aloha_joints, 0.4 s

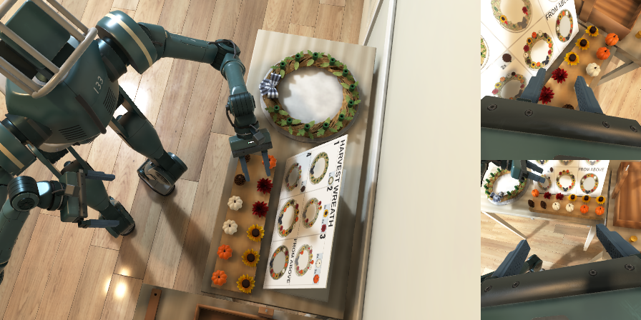R joints 63 51 -23 140 -91 88 25, 357 -120 1127, 47 60 -65, 80 -59 3, 110. L joints 34 44 -20 115 -124 76 3, 537 218 967, 63 -38 -68, -54 -84 -4, 49. Torso joints 357. Base. Camera 854 -151 2336, -26 25 -93, 73 69 -2
[0.589, 0.774, -0.352, 2.003, -2.168, 1.319, 0.053, 0.45, 1.101, 0.894, -0.402, 2.445, -1.580, 1.534, 0.431, 1.00, 0.357, 0.000, 0.000, 0.000]

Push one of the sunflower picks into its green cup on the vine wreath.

[0.831, 0.485, -0.580, 1.763, -2.424, 1.405, 0.223, 0.44, 1.099, 0.894, -0.401, 2.445, -1.579, 1.533, 0.430, 1.00, 0.357, 0.000, 0.000, 0.000]
